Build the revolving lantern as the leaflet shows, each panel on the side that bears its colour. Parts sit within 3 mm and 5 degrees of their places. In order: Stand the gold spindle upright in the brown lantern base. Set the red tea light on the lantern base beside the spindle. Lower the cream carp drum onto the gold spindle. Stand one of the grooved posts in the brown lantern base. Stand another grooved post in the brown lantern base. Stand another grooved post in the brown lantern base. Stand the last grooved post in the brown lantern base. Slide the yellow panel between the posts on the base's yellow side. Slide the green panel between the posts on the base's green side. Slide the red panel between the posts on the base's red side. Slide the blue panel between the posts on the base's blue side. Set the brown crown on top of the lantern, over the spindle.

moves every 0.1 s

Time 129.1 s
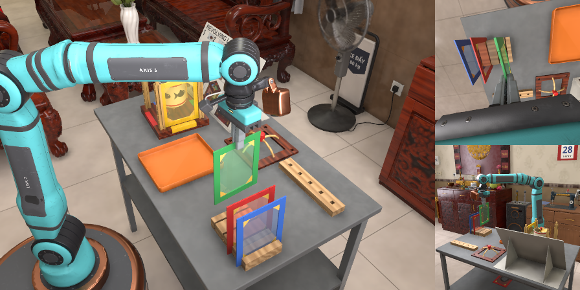C540 R513663442500600499440500580003

R483472556500484500500
R481475558501482500500
R481478559501482500500
R482479559501481500500
R482479559501481500500
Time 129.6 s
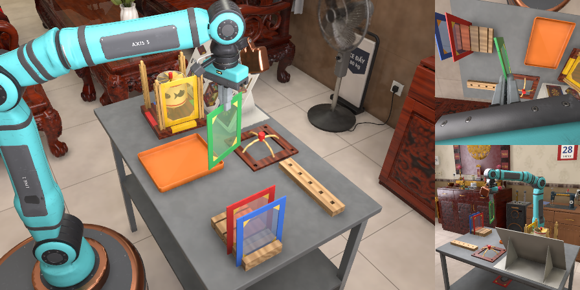C540 R505653469501600499420501560003

R482479559501481501500
R482479560501481501500
R482478560501481500500
R482478560501481500500
R482477559501481500500
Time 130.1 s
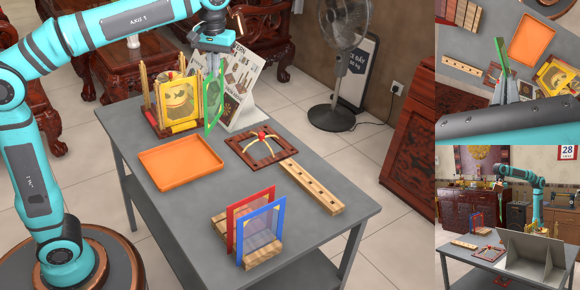C540 R497643496500600499406501533003

R483478559501480501500
R483478559501480501500
R483478559500481500500
R483477560500481500500
R483478560501481500500
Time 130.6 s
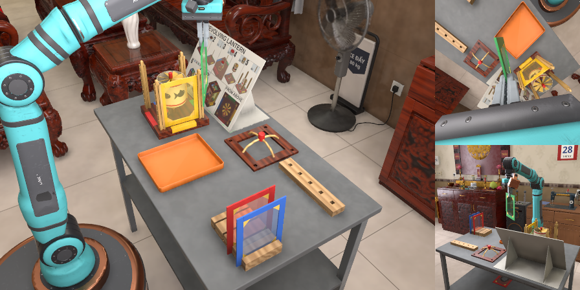C540 R490633523500600499400500503003

R483479560501481501500
R483479559501481501500
R483481560501480500500
R483483561501481500500
R483486562500482500500
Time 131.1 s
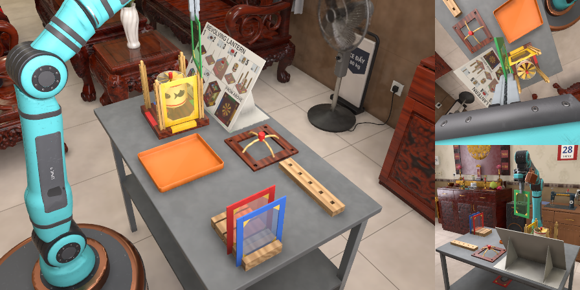C540 R482624551500600500404500472003

R483490563500484501500
R484498562500486501500
R484508559501490501500
R486517550501493500500
R490522536501496500500
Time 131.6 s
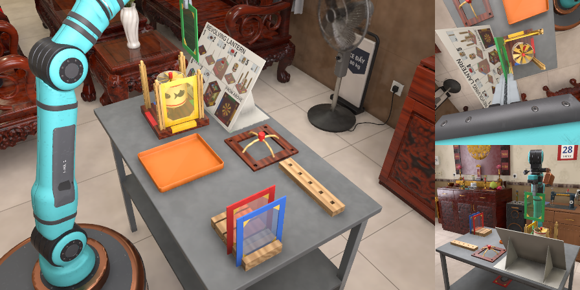C540 R475626577500600500410500455003

R494521522
R497517511
R498511505
R499505501
hold
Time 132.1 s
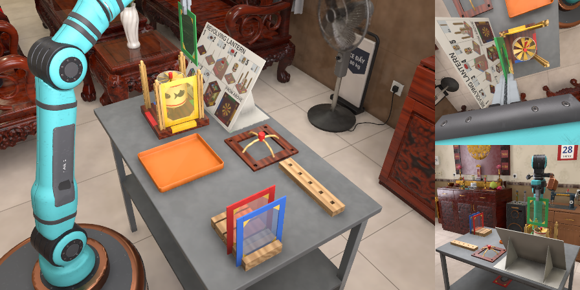C540 R473633582500600500411500455003

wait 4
R500499499
R500499499500499500500
hold
hold
hold
R499499498
R499501498
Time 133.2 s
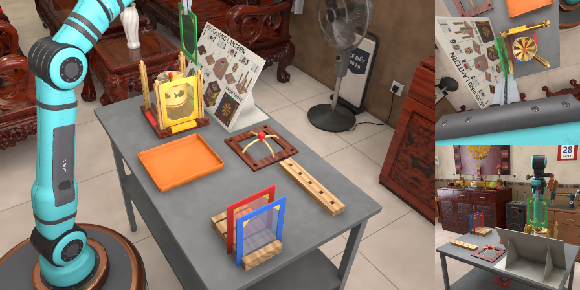C540 R474633582500600500411500454003

R499502497
R499504498
R499504498
R499505499
R499505499
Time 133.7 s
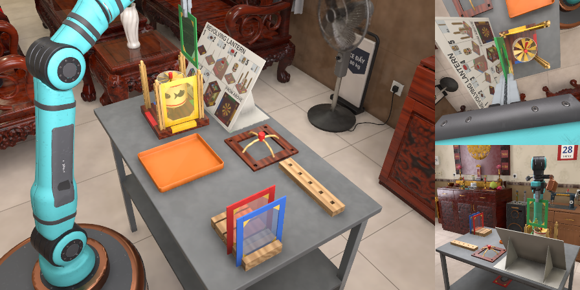C540 R474635581500600500411500454003

R499505499
R499505499
R500505499
R500505499
R499505499
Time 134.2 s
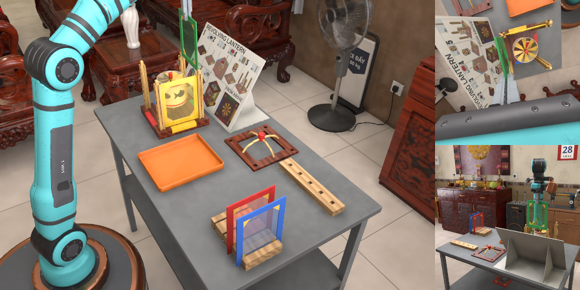C540 R474638581500600500411500454003

R499505499
R499505499
R500506499
R499506499
R499504499
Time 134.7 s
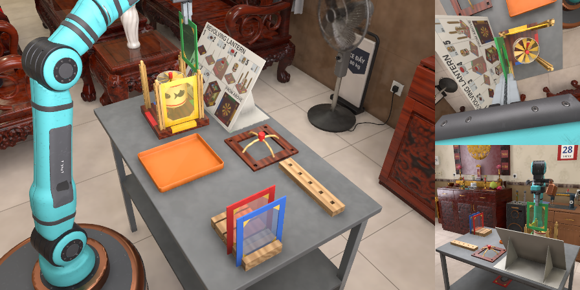C540 R474641581500600500411500454003

hold
hold
hold
R500505499
R500512499
R499521499
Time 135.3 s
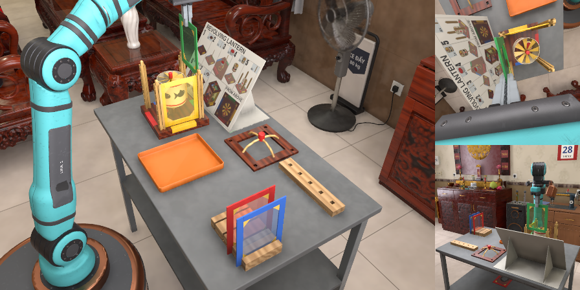C540 R474644581500600500411500454003

R499528499
R499533499
R499535499
R499535499
R499535499
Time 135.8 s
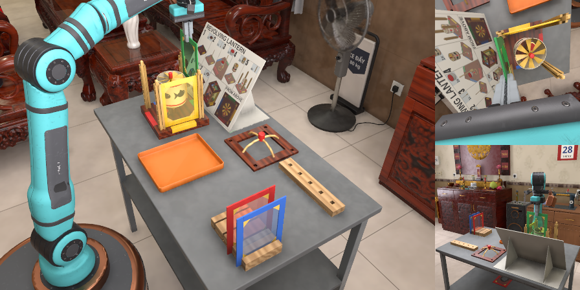C540 R474659581500600500411500454003

R500535499
R500535499
R500535499
R499534499
R499531499
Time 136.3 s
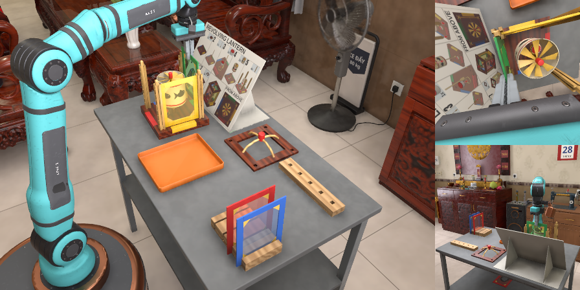C540 R474676581500600500411500454003

R499527499
R499520499
R499513499
R499508499
R500506499
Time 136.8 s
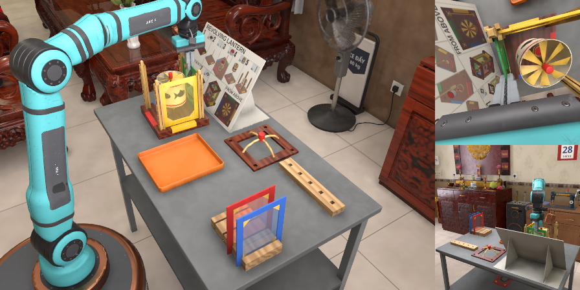C540 R474685581500600500411500454003

hold
hold
hold
R499500499500500500516
hold
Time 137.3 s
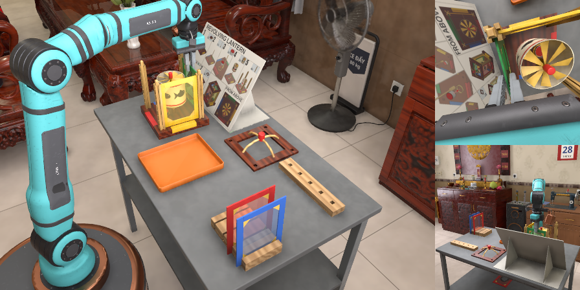C540 R474686581500600500411500454018

hold
hold
R500495499
R500489499
R500479498
